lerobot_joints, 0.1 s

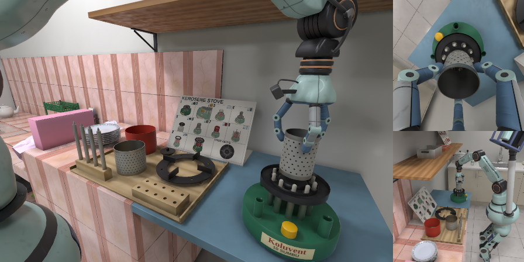R joints 42 37 79 5 59 -60, 430 -387 250, 0 0 -100, 96 27 0, 66, tips 0 -40 146, 35 20 146, -37 21 146. Torso joints 288. Base. Camera -50 -365 406, 83 45 -32, 48 -88 1
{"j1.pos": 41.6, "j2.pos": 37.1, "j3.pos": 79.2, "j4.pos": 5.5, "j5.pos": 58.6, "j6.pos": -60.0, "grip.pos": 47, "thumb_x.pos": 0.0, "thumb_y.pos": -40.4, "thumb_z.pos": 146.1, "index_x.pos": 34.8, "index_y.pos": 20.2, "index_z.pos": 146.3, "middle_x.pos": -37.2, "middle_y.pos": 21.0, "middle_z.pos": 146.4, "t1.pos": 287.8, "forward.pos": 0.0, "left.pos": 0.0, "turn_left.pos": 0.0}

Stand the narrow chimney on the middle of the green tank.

{"j1.pos": 41.7, "j2.pos": 37.9, "j3.pos": 80.2, "j4.pos": 6.0, "j5.pos": 56.9, "j6.pos": -60.6, "grip.pos": 36, "thumb_x.pos": 0.0, "thumb_y.pos": -20.8, "thumb_z.pos": 140.1, "index_x.pos": 10.7, "index_y.pos": 6.4, "index_z.pos": 137.7, "middle_x.pos": -11.8, "middle_y.pos": 4.7, "middle_z.pos": 137.4, "t1.pos": 287.8, "forward.pos": -0.1, "left.pos": 0.2, "turn_left.pos": 0.0}
